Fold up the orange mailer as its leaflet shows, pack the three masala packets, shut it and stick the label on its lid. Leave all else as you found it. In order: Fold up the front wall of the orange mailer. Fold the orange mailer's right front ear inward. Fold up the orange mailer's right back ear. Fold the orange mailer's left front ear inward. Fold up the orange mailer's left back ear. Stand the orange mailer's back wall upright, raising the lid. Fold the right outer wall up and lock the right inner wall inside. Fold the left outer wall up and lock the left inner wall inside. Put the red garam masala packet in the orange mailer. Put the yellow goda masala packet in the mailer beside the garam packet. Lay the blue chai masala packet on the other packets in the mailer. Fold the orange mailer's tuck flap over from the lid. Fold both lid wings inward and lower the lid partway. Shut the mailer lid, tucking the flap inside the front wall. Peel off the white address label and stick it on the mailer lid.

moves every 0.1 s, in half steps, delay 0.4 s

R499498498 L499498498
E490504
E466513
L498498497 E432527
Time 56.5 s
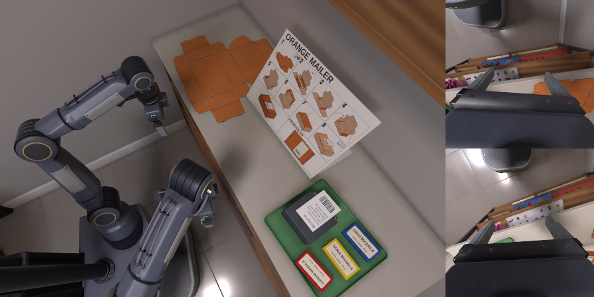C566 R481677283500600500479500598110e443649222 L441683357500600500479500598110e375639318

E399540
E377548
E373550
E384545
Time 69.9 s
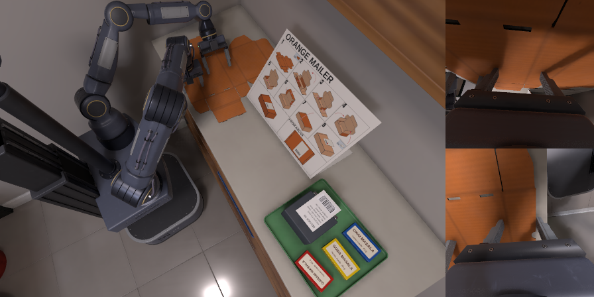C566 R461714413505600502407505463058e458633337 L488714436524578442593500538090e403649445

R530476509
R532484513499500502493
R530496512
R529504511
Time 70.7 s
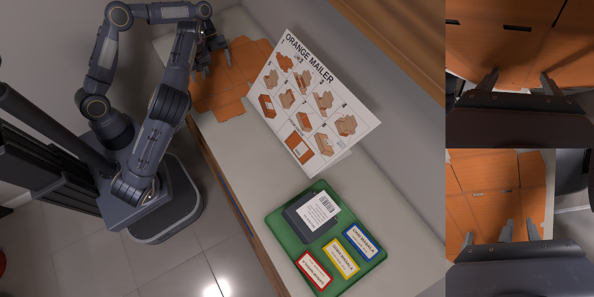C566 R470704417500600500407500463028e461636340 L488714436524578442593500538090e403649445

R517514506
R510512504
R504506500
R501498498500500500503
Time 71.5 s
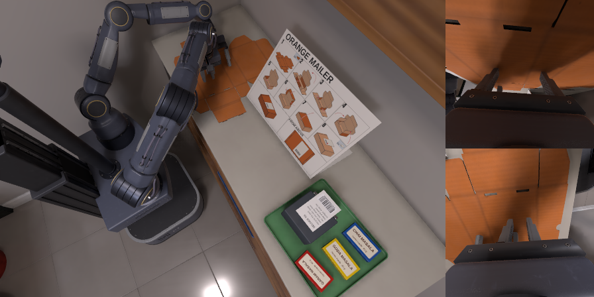C566 R477709420500600500407500463028e463640344 L488714436524578442593500538090e403649445

R461492483
R460500482
R472502487
hold
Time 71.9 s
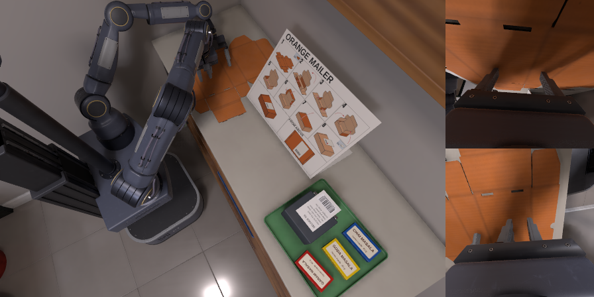C566 R472705418500600500407500463031e461637341 L488714436524578442593500538090e403649445

hold
hold
R487506494502500497520
R476514490504500493538e495490485
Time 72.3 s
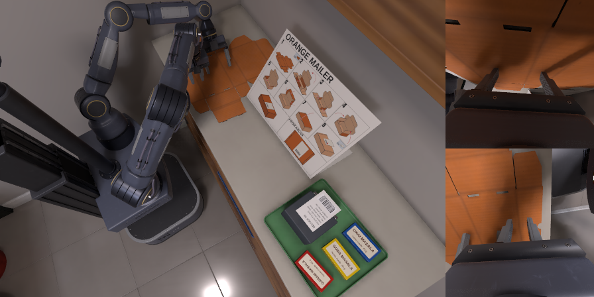C566 R466705415500600500407500463031e459634338 L488714436524578442593500538090e403649445

R469522485504498493500
R475528487501498494539
R482534491500500496500
R490538496501500498500
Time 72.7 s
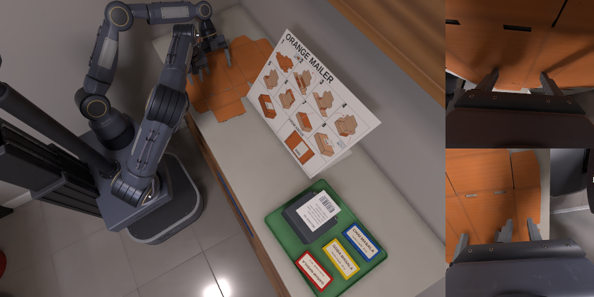C566 R463707414502600501407503463031e459633337 L488714436524578442593500538090e403649445

R498528499
R501516498
R501510498
hold
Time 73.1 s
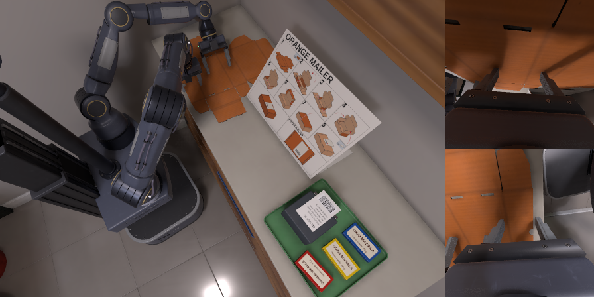C566 R459714413506600502408506462070e458632337 L488714436524578442593500538090e403649445

hold
R506504501 L498538496
R511502505 L498540496
R517500506
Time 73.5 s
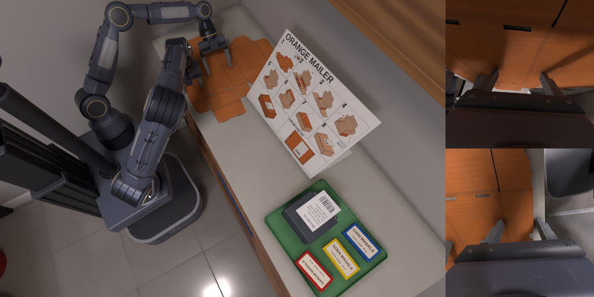C566 R459716413505600502408506462070e458633337 L488714436524578442593500538090e403649445

R519500507
R517500506
R522500507
R522500507
